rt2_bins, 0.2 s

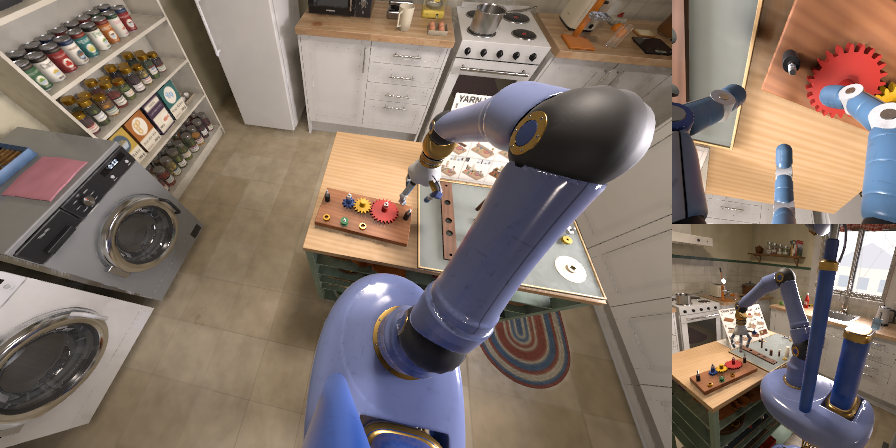R 490 -7 124, 0 1 -100, 20 98 1, 72, tips 0 -45 147, 38 22 146, -38 22 147. Base. Camera 5 163 712, 49 9 -87, 18 -98 0

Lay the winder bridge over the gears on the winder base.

0 128 92 125 127 127 141 153 128 130 128 124 126 127 132 126 127 128 128 128
